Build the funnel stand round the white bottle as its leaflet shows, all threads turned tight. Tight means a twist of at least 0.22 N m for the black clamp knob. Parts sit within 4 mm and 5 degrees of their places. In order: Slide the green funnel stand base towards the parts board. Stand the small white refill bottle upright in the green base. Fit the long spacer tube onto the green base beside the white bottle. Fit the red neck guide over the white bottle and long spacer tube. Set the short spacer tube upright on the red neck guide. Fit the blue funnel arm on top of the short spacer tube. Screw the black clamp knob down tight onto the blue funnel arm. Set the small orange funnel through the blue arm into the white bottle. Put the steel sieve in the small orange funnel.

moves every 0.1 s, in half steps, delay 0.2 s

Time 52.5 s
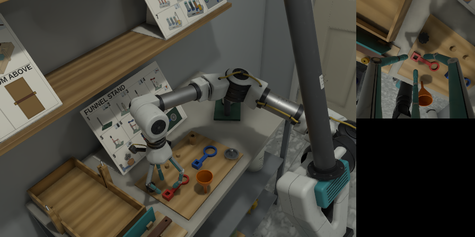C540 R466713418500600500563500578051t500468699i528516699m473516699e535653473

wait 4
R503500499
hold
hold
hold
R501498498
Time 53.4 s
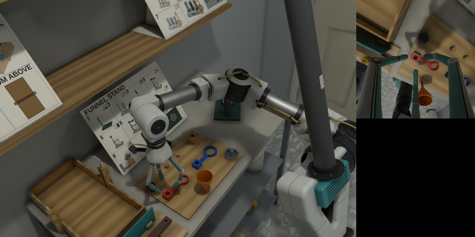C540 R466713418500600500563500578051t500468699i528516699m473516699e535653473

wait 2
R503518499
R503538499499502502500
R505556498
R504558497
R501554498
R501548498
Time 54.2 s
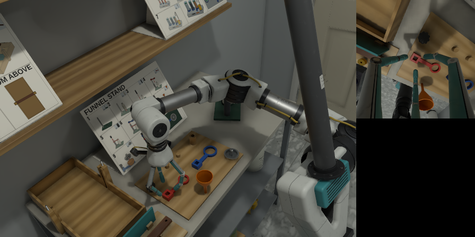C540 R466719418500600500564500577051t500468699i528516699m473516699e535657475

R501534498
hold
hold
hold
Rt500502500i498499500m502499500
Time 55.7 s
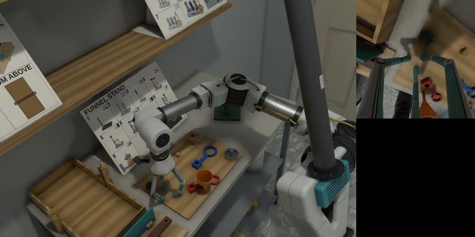C540 R467727418499600500564501577028t500480699i518510699m483510699e535661476

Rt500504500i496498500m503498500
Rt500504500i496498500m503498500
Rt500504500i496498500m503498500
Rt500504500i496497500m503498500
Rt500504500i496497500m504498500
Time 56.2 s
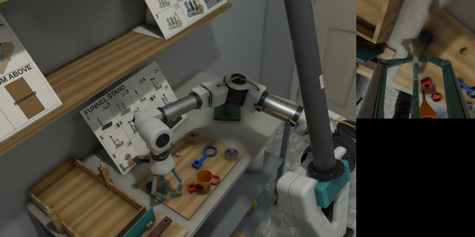C540 R467727418499600500564501577015t500486699i512507699m488507699e535661476

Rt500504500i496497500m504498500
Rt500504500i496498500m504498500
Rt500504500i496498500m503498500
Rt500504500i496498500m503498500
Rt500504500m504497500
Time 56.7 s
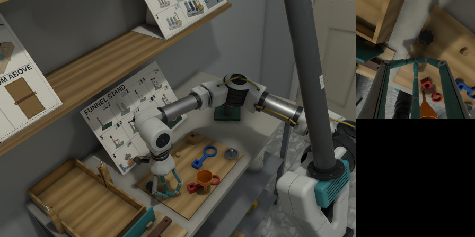C540 R467727418499600500564501577001t500494699i505503700m494504699e535661476

Rt500501499i498498499m502499499
Rt500505498i493495497m506496497
Rt500506498i492495497m506496497
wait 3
R501480498t500503499i496497498m504498499
R503462499500502500500t500492500i505503499m495503500
R510450502500516500500t500481500i516509499m485509500
R518450504500534500500t500479500i519511500m482510500
R531458510500558500500
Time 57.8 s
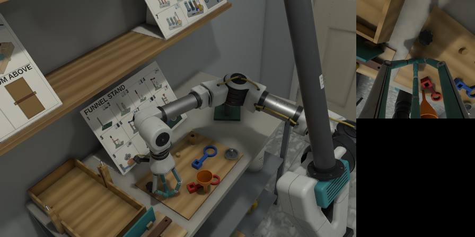C540 R467724418499600500564501577006t500490699i507504699m492505699e535658475

R542464513501576498500
R550468515501588498500
R555470515501592498500e536466530
R555472515500594500500
R554474512500590500500
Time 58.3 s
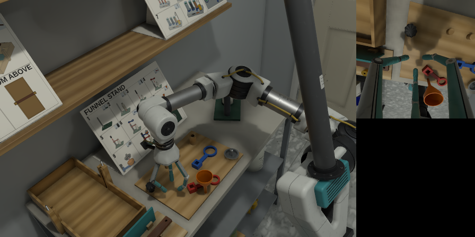C540 R473716421500600500590500543043t500472700i524514700m476514699e541653480

R548478511498578499500
R540484508499560497500
R527490504499538497500
R515496501
hold
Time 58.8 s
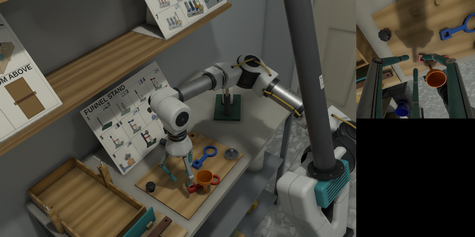C540 R483712423500600500600500491043t500472700i524514700m476514699e547647485

hold
hold
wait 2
R505510498t500495500i505503500m495503500
R510524498502500501500
R515534501
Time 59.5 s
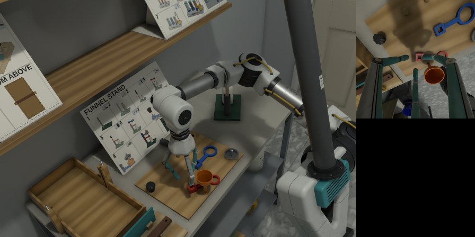C540 R485712424500600499599500486050t500469700i527516700m473515700e548647485

R517540501
R518540500
R516542499
R512540497
R508536497
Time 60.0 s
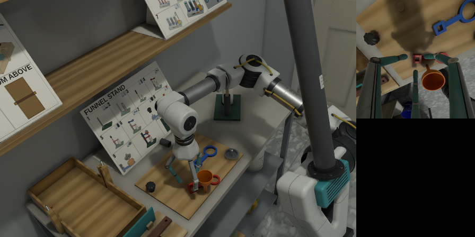C540 R487720424500600500599500486054t500467700i529517700m471517700e549650488

R504534497
R501532498
hold
R499512497
hold
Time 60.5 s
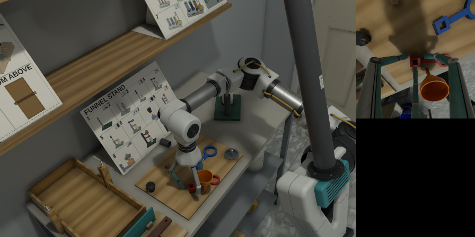C540 R488727424500600500599500486054t500467700i529517700m471517700e548654489

hold
Rt500503500i497498500m503499500
Rt500505500i495497500m504498500
Rt500505500m504497500
Rt500505500i495497500m504497500
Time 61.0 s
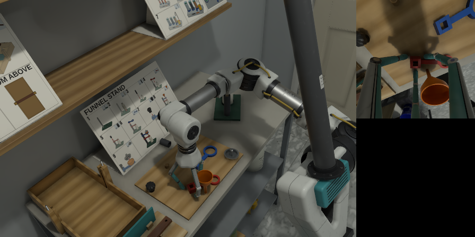C540 R488727424500600500599500486046t500471700i526515700m474515700e548654489

Rt500505500i495497500m504497500
Rt500505500i495497500m505498500
Rt500505500i495497500m505498500
Rt500501500i499499500m504498500
Rt500499500m504497500
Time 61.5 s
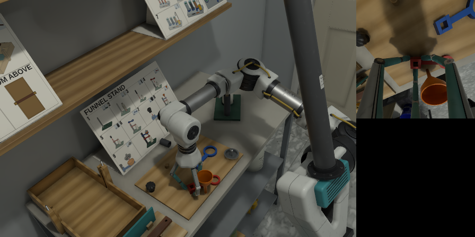C540 R488727424500600500599500486033t500477700i520512700m480512700e548654489

Rt500506498i493495497m505497498
Rt500515496i482490494m514492495
Rt500522493i473485490m522488491
Rt500521493i472483489m525487490
Ri474482489
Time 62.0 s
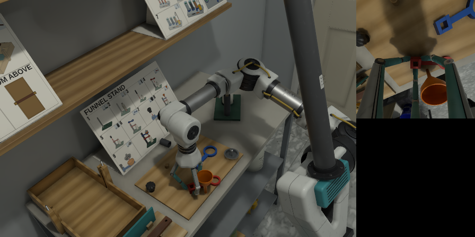C540 R488727424500600500599500486029t500480699i518512699m482510699e548654489

Rt500516495i478483491m521489492
Rt500513496i482485493m517492494
hold
hold
R490482502
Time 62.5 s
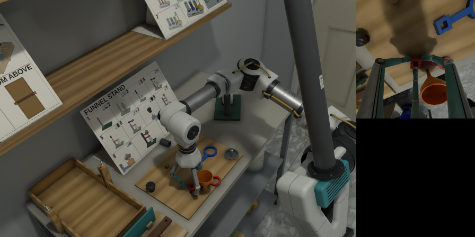C540 R488727424500600500599500486029t500480699i519512699m483510699e548654489

R479464508
R470448512
R465440514
R464438516
R462436515
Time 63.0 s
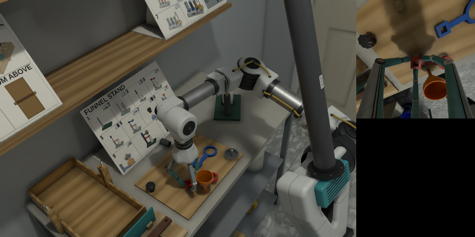C540 R485721426500600500599500486029t500480699i519512700m483510699e548652488

R464436516
R468436520502498501500i482485492m517493494
R488434541502492501500
R510432564502484501500
R531430590502472501500
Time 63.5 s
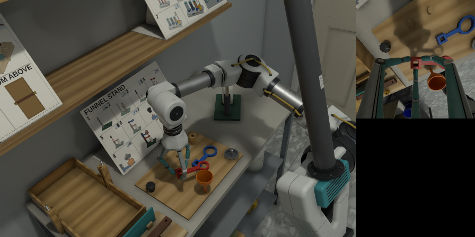C540 R478709430500600500599500487029t500480699i520512700m484510699e547647485

R546430608502462501500i480485492
R556430615502454501500t500514496i479485492m517491494e581482558
R561430619501450498500e594470553
R563432620501450498500t500515495i478484491m518491493e596462545
R563432620501450498500i477484491e600456536
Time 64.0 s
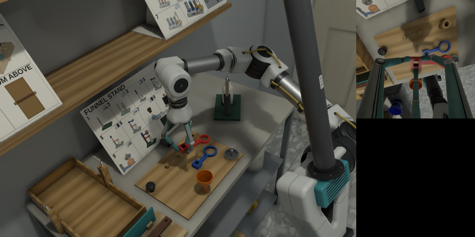C540 R487694453499600501599501515029t500480699i520511700m484510699e561643495

R564434618503452499500e597466534
R565434619503454499500e595462525
R568438618503456499500e593464519
R569440621501456498500e594466516
R571444622501458498500e588484519
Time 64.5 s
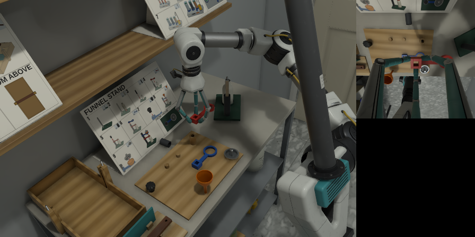C540 R499683475499600501591500542029t500480698i520511700m484510698e581635501

R573446621501458498500e584486515
R576452620503460499500e580490513
R581458620503460499500e575496513
R583462619503462499500e572506516
R586470618501464498500e567516518
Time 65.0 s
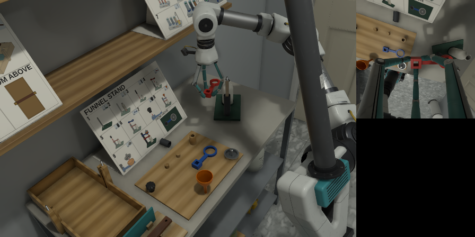C540 R515673502499600502574500568029t500480698i520511700m484510698e598631504

R584478613501468498500e565520517
R582488603501474498500
R564502579
R545512554503492499500
R522514528
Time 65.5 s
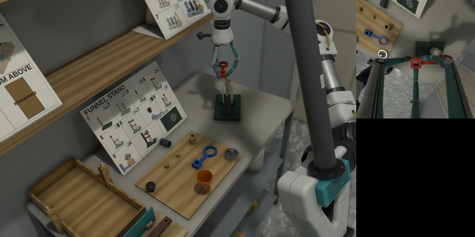C540 R530670523499600501560500580029t500480698i520511700m484510698e610634507

hold
hold
Rt501515496i476484490m517490494
hold
hold
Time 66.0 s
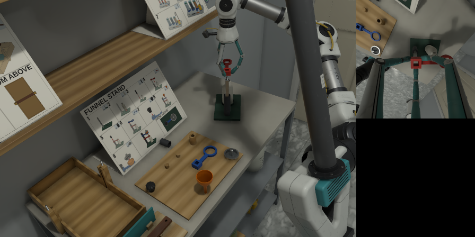C540 R532672526499600502559499580029t500480699i519511699m484510699e613635508

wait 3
R500496496
hold
hold
R498500495498500499500
R498504495498504499500
R498510495496506498500t501515496i476483490m517492494e498498499
R498512495496508498500
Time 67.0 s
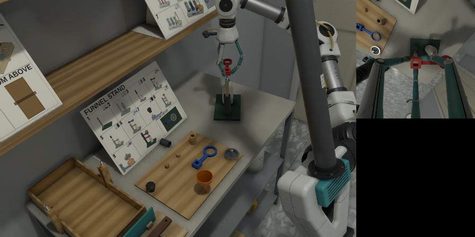C540 R532672525500600502559499580029t500479699i519511699m484510699e613635508

R498512495
R500512496e504500500
R500514496
R502514496
R500512496
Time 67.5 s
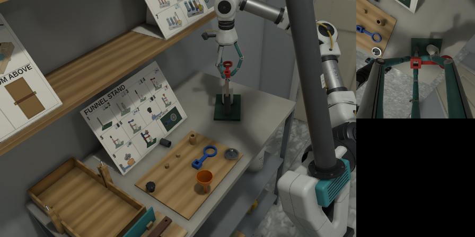C540 R532675525501600500562500578029t500479699i519511699m484510699e613634507

R501514498
R501514498
R500514496
R500514496
R499512497
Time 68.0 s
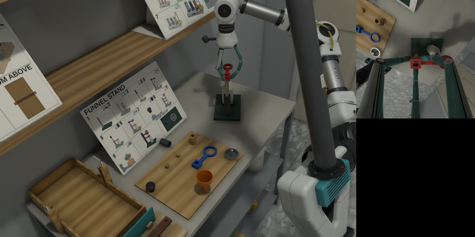C540 R532678525500600500563500578029t500479699i519511699m484510699e614636508

Rt501516495
R499498497t501518495i474482489m520490493
R500492496t501519494i472481488m521489492
Rt501519494
Rt501519494i473481488
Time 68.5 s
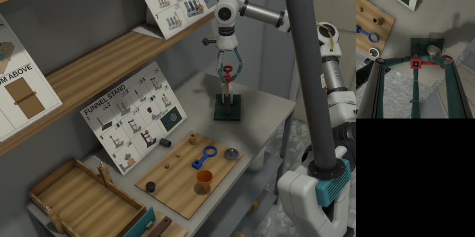C540 R532680525501600500563500578028t500480699i519511699m484510699e615636508

Rt501519494
hold
Rt501519494
R498508495t501519494
R498522495t501519494
R498544495t501519494
R500562496t501519494
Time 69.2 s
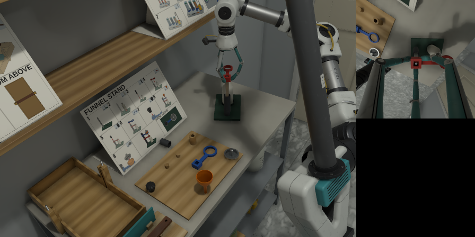C540 R532680525500600500562500578028t500480699i519512699m484511699e615637509

R500568496t501518494
R500562496t501518494
R500542496t501518494m520488492
Rt501518494
R500508496t501518494
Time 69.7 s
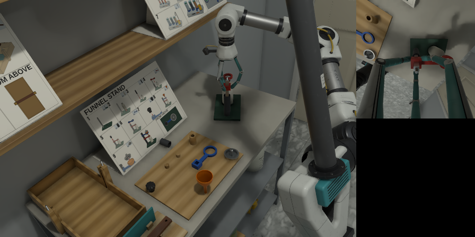C540 R532692525500600500562500578028t500481698i519512699m484511699e617642511

Rt501518494
Rt501518494
Rt501518494
Rt501518494
Rt501518494
Rt501518494
Rt501518494
Rt501518494
Rt501518494
Rt501518494m520489492
R500500496502500501500t501518494
R500502496504498500500t501518494
R499504497506498501500t501518494
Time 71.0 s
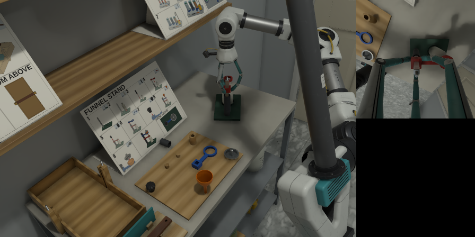C540 R532693525500600500562500578028t500481698i519512699m484511699e617643511

R499506497t501518494
R499510497t501518494
R499512497t501518494
R499514497t501518494
R499514497t501518494
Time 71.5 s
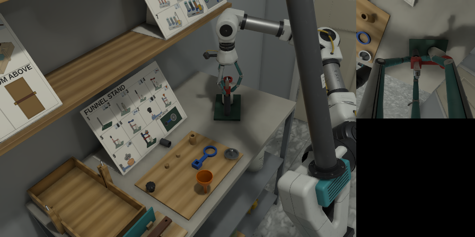C540 R532695525500600503562498579028t500480698i519512699m484510699e618643511

R499514497t501518494i473480487
R499514497t501518494
R499514497t501518494
R499512497t501518494e502502501
R499508497t501518494e502502501
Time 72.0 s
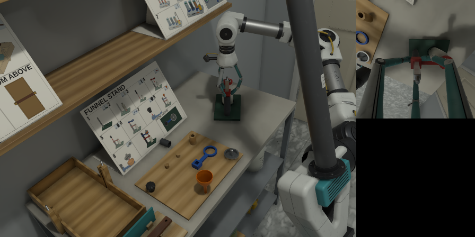C540 R532698525500600503562498579028t500480698i519512699m484510699e619644512

Rt501518495
Rt501519495
Rt501518495
Rt501519494
Rt501519494m521490492
R499498497t501519494
Rt501518495i474479488
Rt501518495
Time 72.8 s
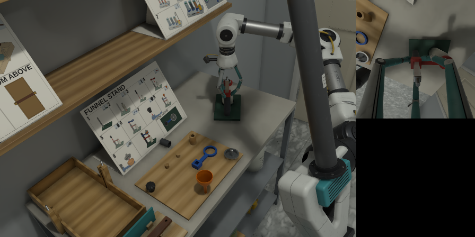C540 R532699525500600503562498579028t500480699i519512699m484510699e619644512

Rt501519494
R499498497t501519494
Rt501519494
Rt501519494
Rt501519494
Rt501519494
Rt501519494
Rt501519494
Rt501519494
Rt501519494
Rt501510497i485488494m512495496
Rt500501500i499499500m501499500
Rt500499500i501500500m499500500
Rt500499500i501500500m499501500
Rt500498500i501500500m499501500
Rt500498500i502501500m498501500
Rt500491500i507503500m492504500
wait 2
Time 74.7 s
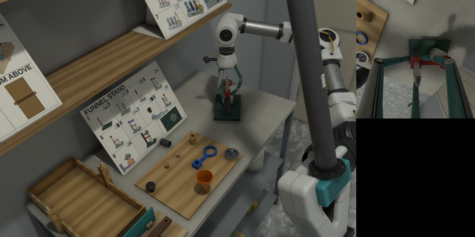C540 R532699525500600503562498579036t500476699i522514700m480512699e619644512

hold
R502488496
R500470496t500500501
R494456489m499500501
R480458477501498503500
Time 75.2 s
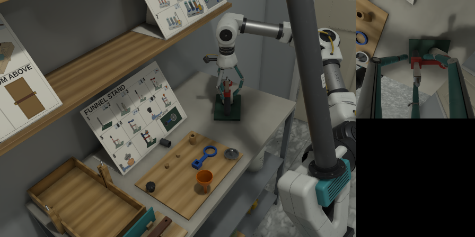C540 R532697525500600503562498579050t500468700i528516700m473516699e619644512

R460474459506492507500
R437494437512482517500
R417512419519472525500e485498499
R404526408525466532500e487500500
R397536405529464533500t500502499i498499499m503499499e479502501
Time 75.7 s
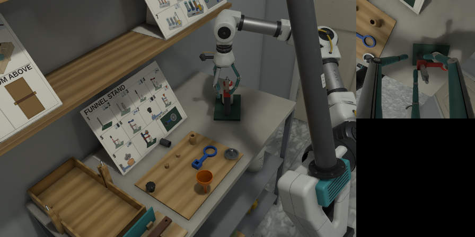C540 R523694518493599507556498583051t500468700i528516700m472516700e615641511

R392544405531464532500t500508498i492495498m509495498e471502502
R391550407531464532500t500502500i499499500m502499500
R391554409532464531500t500506499i493496499m507495498
R391556411533466529500t500497501i502501501m497502501
R391556413534468527500e417500489
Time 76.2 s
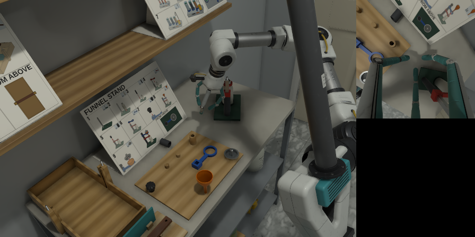C540 R501702501469592523536489593039t500474699i523513699m478513699e608640510

R390556415535470525500i504502501m495503501e406498484
R390556415534472522500e397494476
R399550424528476520500
R415544442520484514500
R438532462512490508500
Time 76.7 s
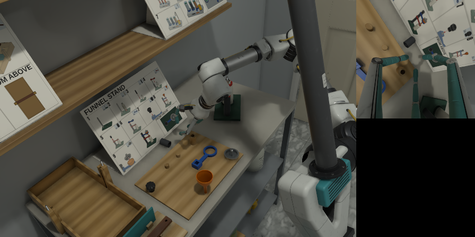C540 R478713486449579535520472594045t500471700i525514699m475515699e589639506

R466518479506496505500
hold
R495500496
hold
hold
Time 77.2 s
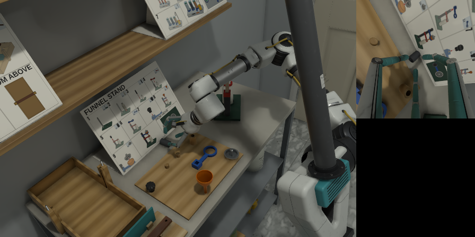C540 R470717481445575537518468593045t500471700i525514699m475515699e581640504

hold
hold
hold
hold
R500500500
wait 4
R489512504
R477526511
R469538519
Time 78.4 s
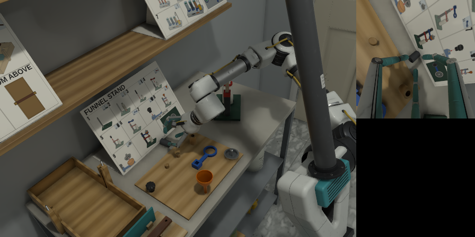C540 R470717482445575537518468593045t500471700i525514699m475515699e581640504

R466542520
R469538519
R473534516
R480524510
hold
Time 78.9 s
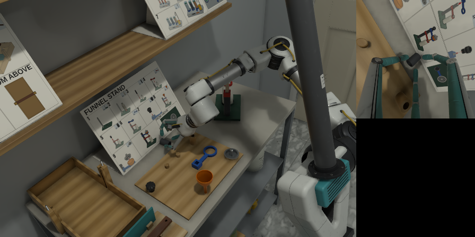C540 R464724486445575537518468593045t500471700i525514699m475515699e576646505

hold
hold
hold
Rt500506500i495497500m505497500
Rt500511500i491495500m509495500
Rt500504499i496498499m504498499
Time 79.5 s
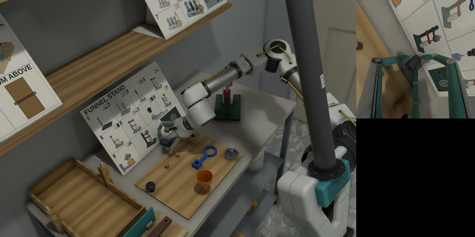C540 R462727487445575537518468593045t500471700i525514699m475515699e575647505

Rt500508498i490494497m510494497
Rt500508498i490495497m510493497
Rt500508498i492496498
Rt500505498i496498499m506494498
Rt500504499i499499500m504494498
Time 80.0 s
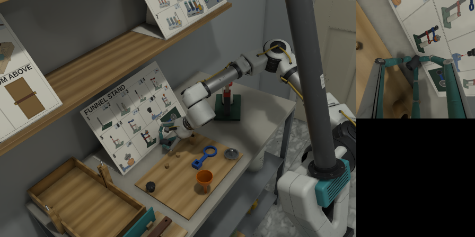C540 R462726487445575537518468593026t500480699i514509698m483512699e575647505

Ri498498500m505493498
Rt500505499i497498499m505492498
Rt500505499i497499499m504493498
Ri496498499m505492498
Rt500507498m506492497
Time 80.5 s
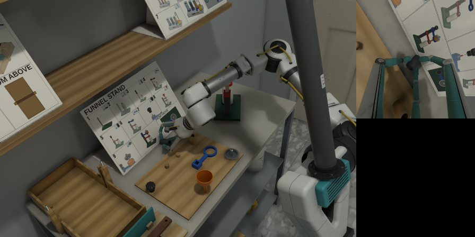C540 R462726487445575537518468593027t500479699i515509698m482511699e575647505

R503488499500502500500i495497499m507491497
R507468499498504499500e512484499
R518448504492516503500t500506499i497498500m505492498
R532436513481536509500t500505499i502501501m504493499
R544438519471556515500m504493498
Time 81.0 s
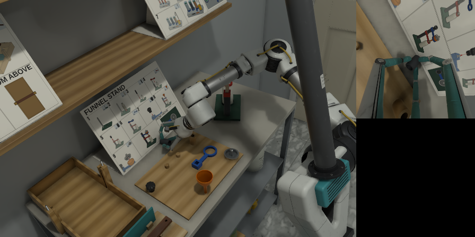C540 R463725487445575537519468593025t500479699i512507698m482511699e576645504

R549446523464572521500m505492498
R549450523460580523500i498499499m506494498
R549454523461584526500e524490505
R546454524462586529500e523484502
R548456525464586529500m506493497
